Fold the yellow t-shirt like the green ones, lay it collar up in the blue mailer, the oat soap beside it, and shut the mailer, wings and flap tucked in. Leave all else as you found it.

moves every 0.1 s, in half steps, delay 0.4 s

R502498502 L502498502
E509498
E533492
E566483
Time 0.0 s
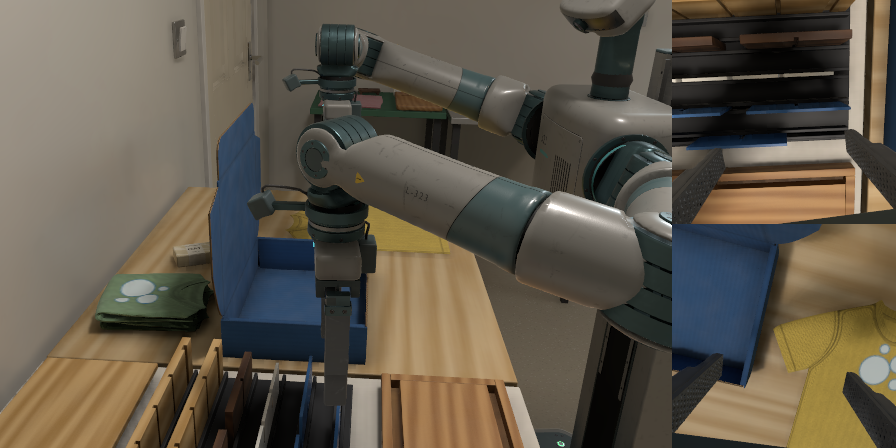C522 R504601545500600500497500600128e519546627 L502614416500600500497500600128e571558369

E600475
E625469
E636466
E631467
E612472
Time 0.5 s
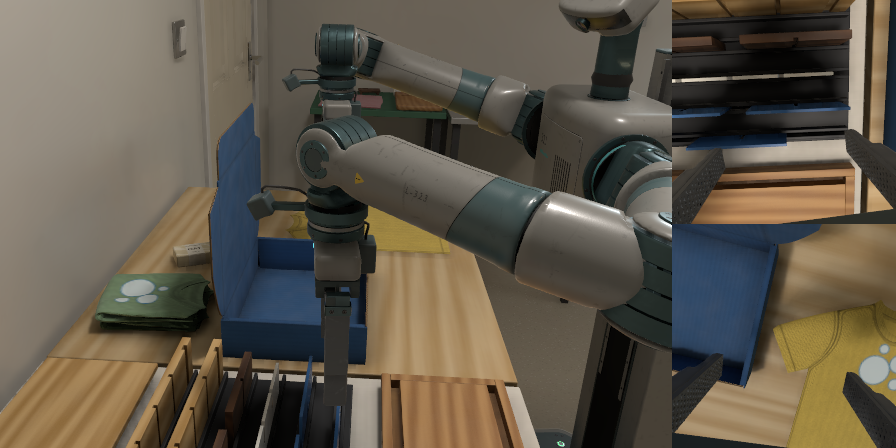C522 R504601545501600500497500600128e519546627 L502614416500600500497500600128e571558369

E580480
hold
hold
hold
hold
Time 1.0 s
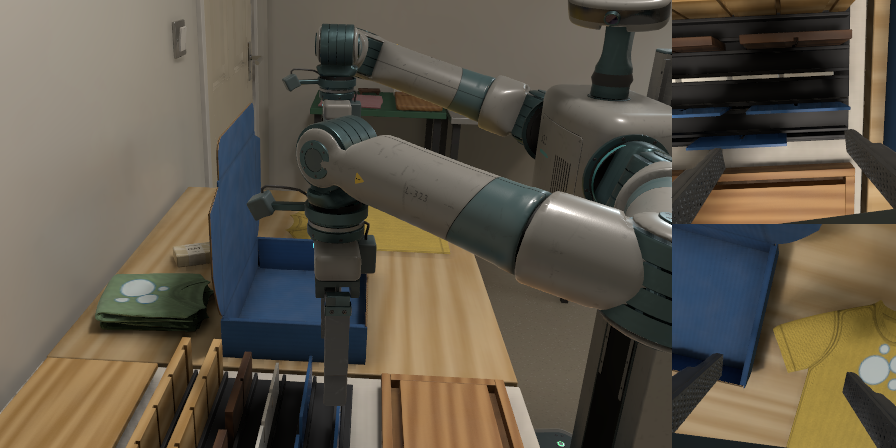C522 R504601545501600500497500600128e519546627 L502614416500600500497500600128e571558369

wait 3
E496500
E482500
E460500
E433500
E406500
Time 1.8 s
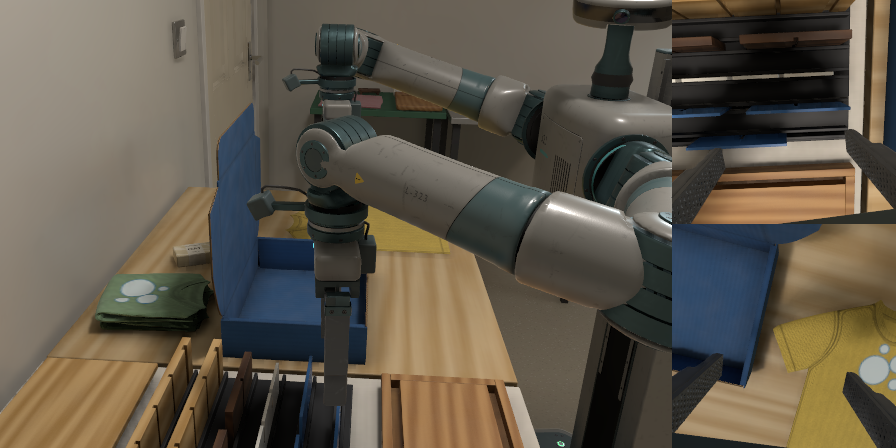C522 R504601545501600500497500600128e519546627 L502614416500600500497500600128e571558369

E381500
E360500
E343500
E331500
E325500
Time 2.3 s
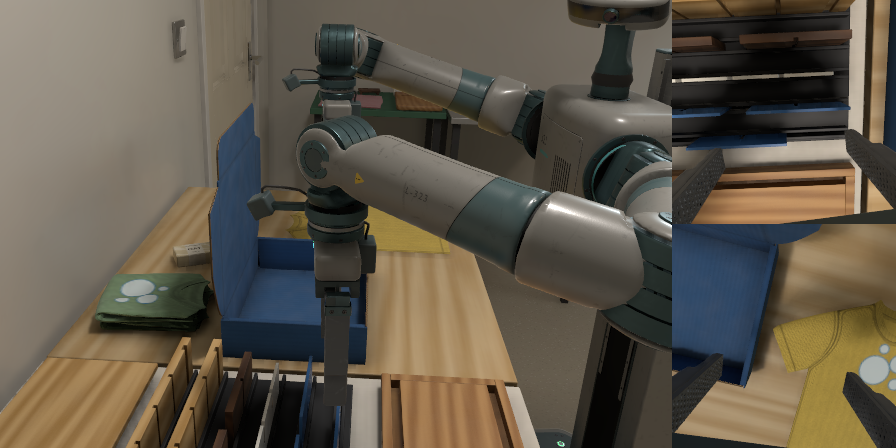C522 R504601545501600500497500600128e519546627 L502614416500600500497500600128e571558369

E324500
E328500
E338500
E353500
E372500
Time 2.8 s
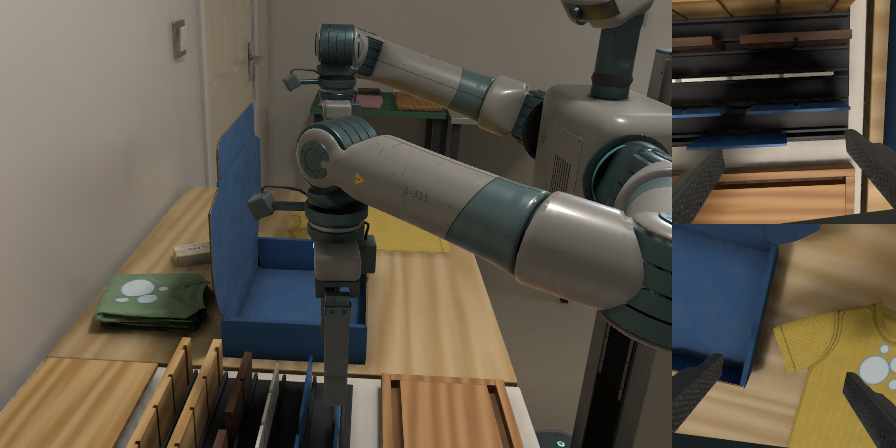C522 R504601545501600500497500600128e519546627 L502614416500600500497500600128e571558369

E395500
E422500
E452500
hold
hold
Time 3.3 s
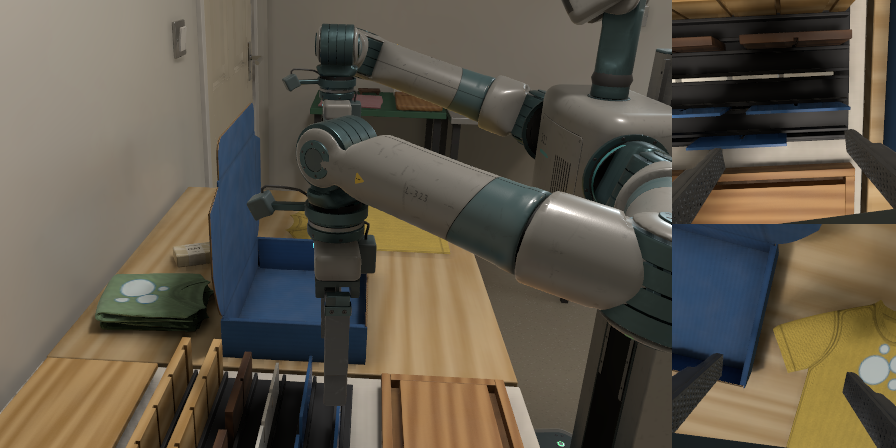C522 R504601545501600500497500600128e519546627 L502614416500600500497500600128e571558369

hold
hold
hold
hold
hold
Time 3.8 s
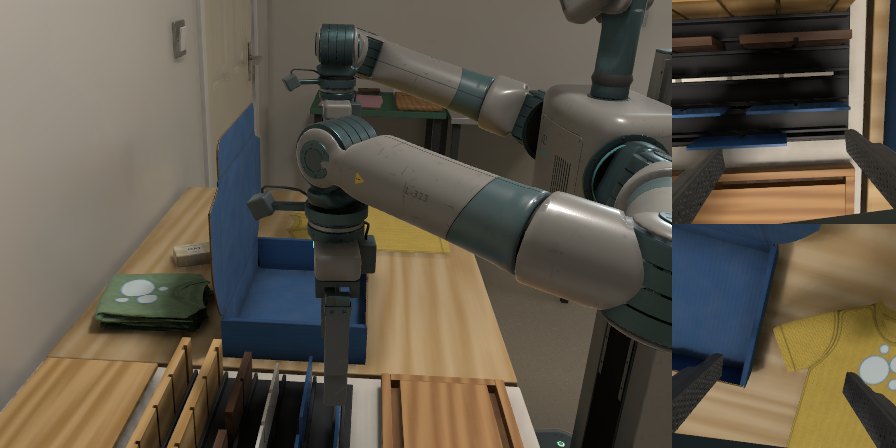C522 R504601545501600500497500600128e519546627 L502614416500600500497500600128e571558369

E511502
E537507
E572514
E603519
E623523
E626523
E611521
E581515
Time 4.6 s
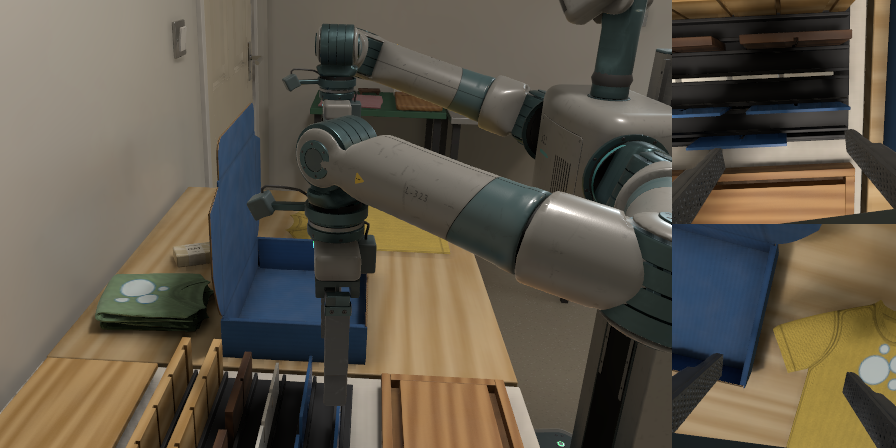C522 R504601545501600500497500600128e519546627 L502614416500600500497500600128e571558369

hold
hold
hold
hold
hold
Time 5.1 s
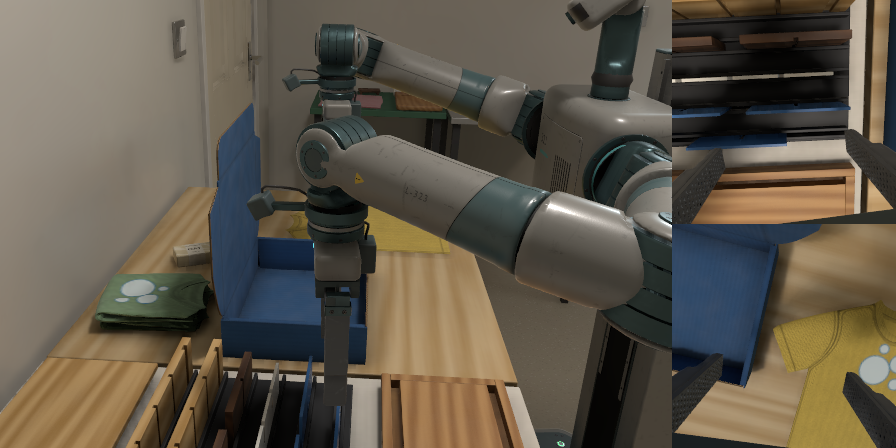C522 R504601545501600500497500600128e519546627 L502614416500600500497500600128e571558369

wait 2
R497498511498498501500
R492496525496496501500
R480492547492494502500
R471488568490490501500
R463486583488488501500
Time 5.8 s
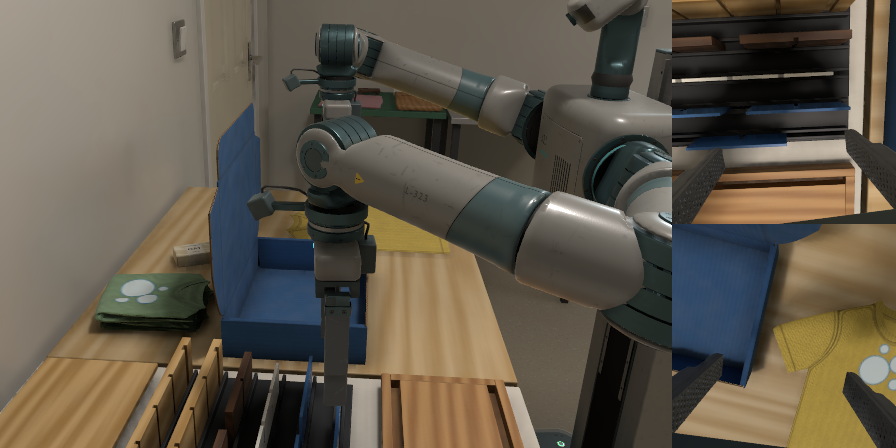C522 R504601545501600500497500600128e519546627 L502614416500600500497500600128e571558369

R459484590486486502500
R458482595486486502500
R458482595486486502500e548524576
R458482597486486502500e545522566
R455484593486486502500e543518559
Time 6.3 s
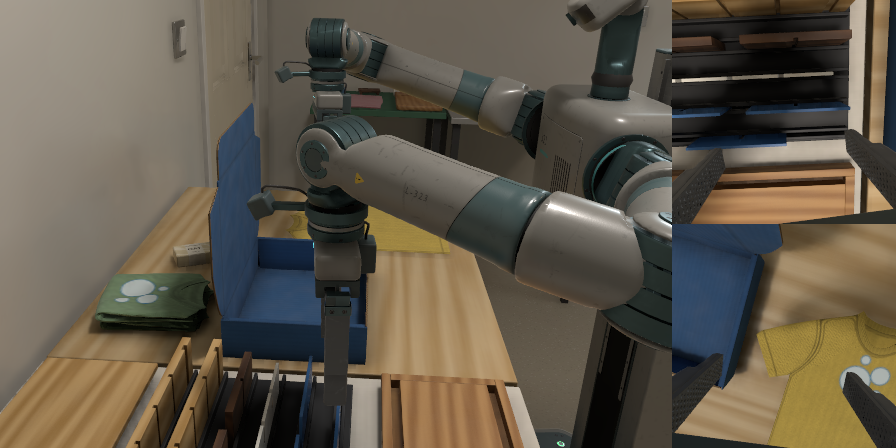C522 R498599556500600494491506599128e523550637 L502614416500600500497500600128e571558369

R448484581486486502500e530520541
R438484561485486504500
R422484532485486506500
R408486507484486509500
R397486489484486509500 L502498499
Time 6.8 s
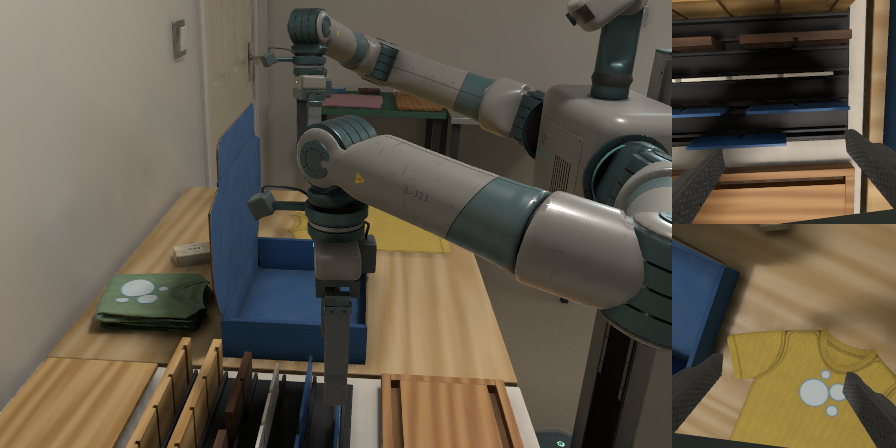C522 R489596575500599483481516597128e532555653 L502614416500600500497500600128e571558369

R393486482482486509500
R393486482482486509500
R395488481482488509500
R395486481482488511500
R399486480484488511500
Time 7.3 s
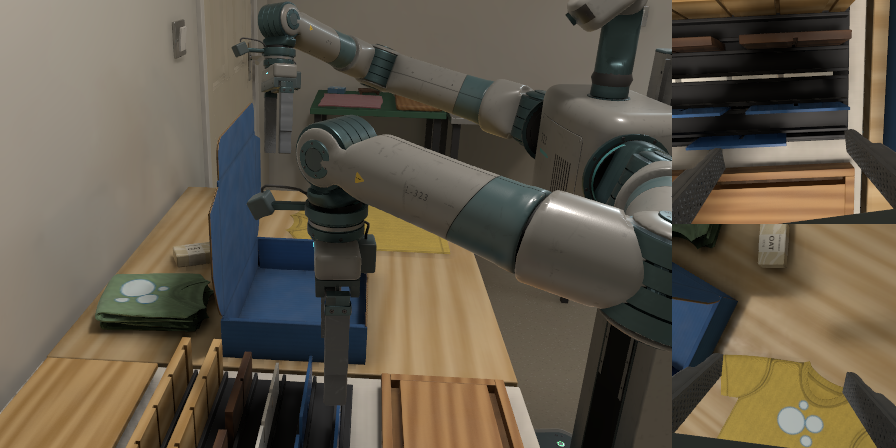C522 R472593579499596472470527592128e532558653 L502614416500600500497500600128e571558369

R419488483488490508500
R440490488491492507500
R457490489493494506500e469520448
R467492495495496505500e465552443
R479498498495498504500e467562449
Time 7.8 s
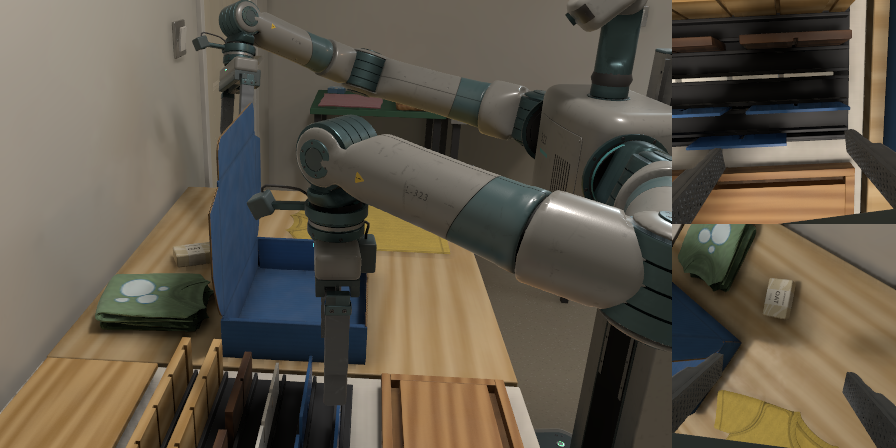C522 R450590576497591460460536584128e523559641 L502613416500600500497500600128e571558369

R488502501e477552461
R497502503498502501500
R501500502
hold
hold
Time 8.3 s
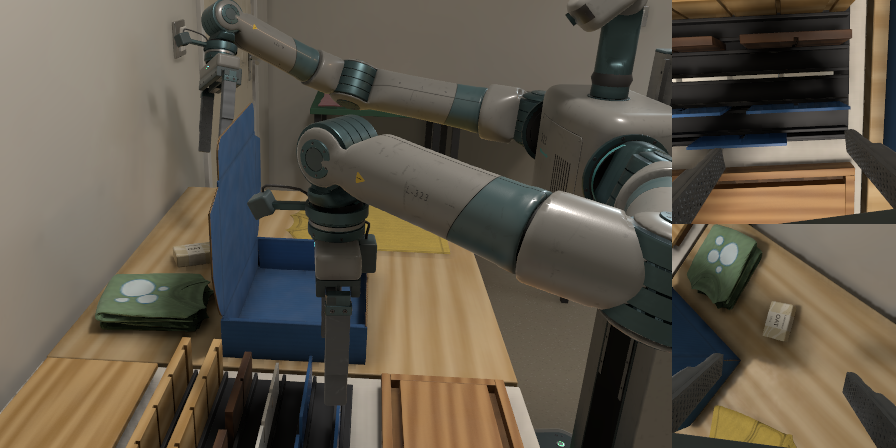C522 R442589574497589455455539581128e517565630 L502613416500600500497500600128e571558369

hold
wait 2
R505496503
hold
R505496503
hold
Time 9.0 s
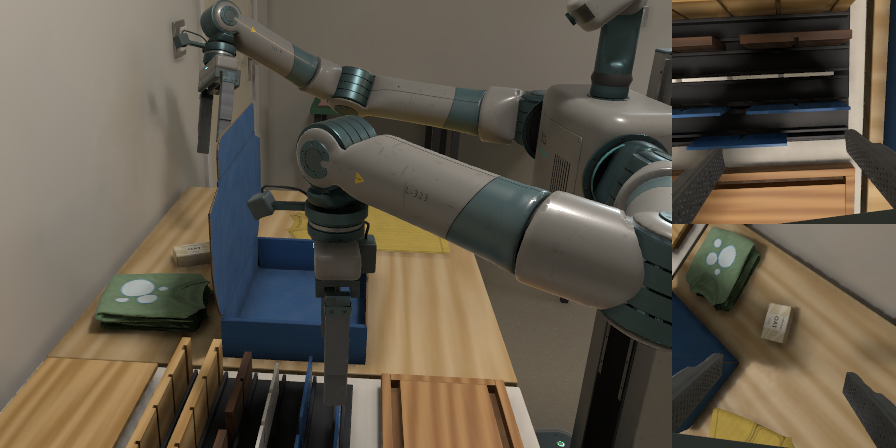C522 R441589574496589455456539581128e516568628 L502614416500600500497500600128e571558369

hold
R502496501 L502496501
R502488501e496490493 L502488501e495492504
R502476501e496476493 L502474501e495478504
R502458501e495460491 L502456501e495464504
R504446501e495450491 L502446501e493456504
R504444501e495448491 L502444501e493454504
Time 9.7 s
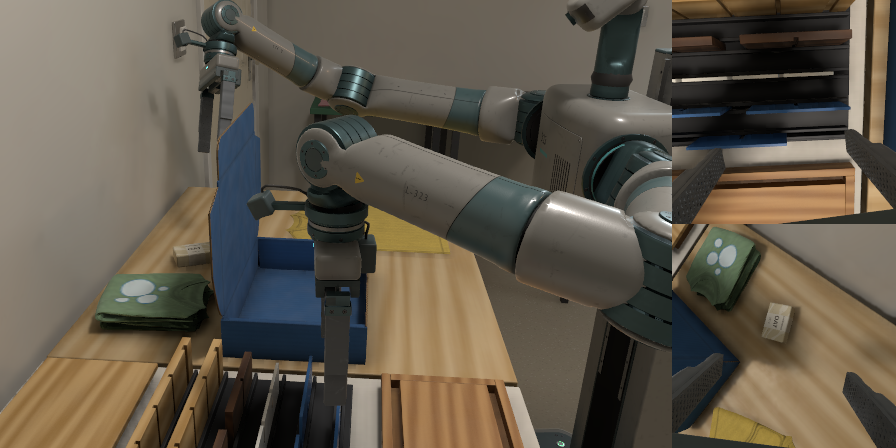C522 R441589574496589455456539581128e516568629 L502613416500600500497500600128e571558369

R504450501e495452491 L502450501e492456502
R502448501e496448493 L502446501e494450502
R502446501e496446493 L501446502e494446502
R502442501e496440493 L502440501e496442501
R502442501e498442492 L502442501e496442501
